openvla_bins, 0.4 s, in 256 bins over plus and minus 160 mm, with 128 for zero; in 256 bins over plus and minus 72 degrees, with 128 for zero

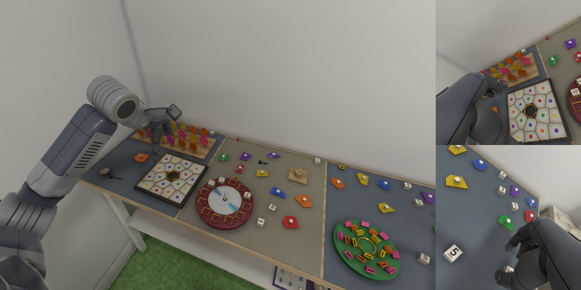R 673 307 550, 0 75 66, 51 -57 65, 19, tips 15 23 124, 15 71 126, 6 44 74, -10 40 66, -21 39 60. L -159 -2 598, 1 75 66, -14 65 -74, 96, tips 15 12 123, 21 -106 124, 4 -106 125, -13 -107 122, -28 -104 102. Base. Camera 1442, -1 -75 -66

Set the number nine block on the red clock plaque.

153 142 122 128 129 129 52 128 128 128 128 128 128 128 128 128 128 128 128 128 128 128 128 128 128 128 128 128 255 128 128 128 128 128 128 128 128 128 128 128 128 128 128 128 128 128 128
